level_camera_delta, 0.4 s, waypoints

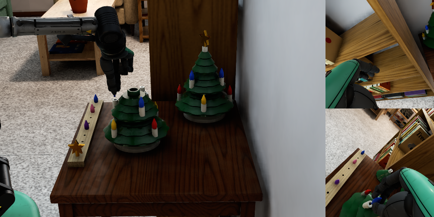R -137 450 1111, 3 100 4, -2 -4 100, 3, tips 14 39 124, 24 58 126, 6 56 125, -10 42 56, -22 42 50. L -219 283 1460, 0 100 0, -93 0 -36, 96, tips 15 12 123, 21 -106 124, 4 -106 125, -13 -107 122, -28 -104 102. Camera 605, -1 42 91, 100 3 0

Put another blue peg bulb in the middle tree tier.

R500512500500500500497t502511496i498493497m500496498r500499500l500500500 L500500500
